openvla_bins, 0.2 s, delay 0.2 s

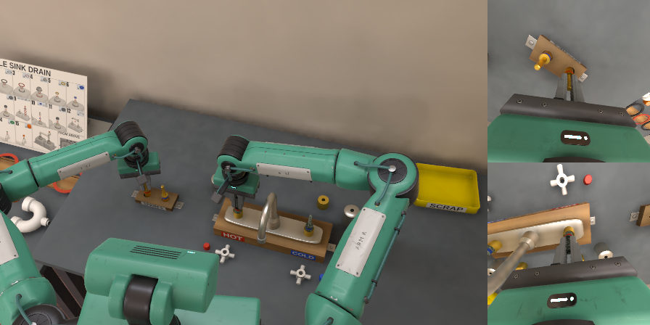R -16 110 1377, 2 62 79, -95 -23 21, 8. L -286 67 1485, 3 62 78, -99 13 -6, 8. Base. Camera 1260, -3 -62 -79

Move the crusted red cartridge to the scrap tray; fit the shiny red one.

128 121 117 128 128 128 1 128 121 119 128 128 128 0 128 128 128
